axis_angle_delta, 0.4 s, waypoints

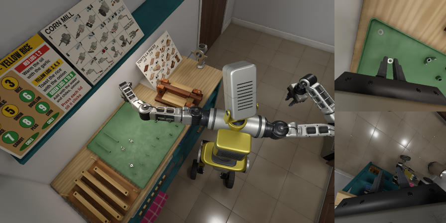R 310 -330 217, 0 1 -100, -91 -42 0, 34. L 192 742 67, 0 0 -100, -14 -99 0, 15. Base. Camera -470 167 1279, 46 20 -87, 25 -96 -9

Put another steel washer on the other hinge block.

right position: 0.0 0.0 0.0
left position: 1.2 -3.3 8.3; rotation: -0.10 0.13 -0.99 2.8; gripper: 1.4
base: 0.0 0.0 0.0
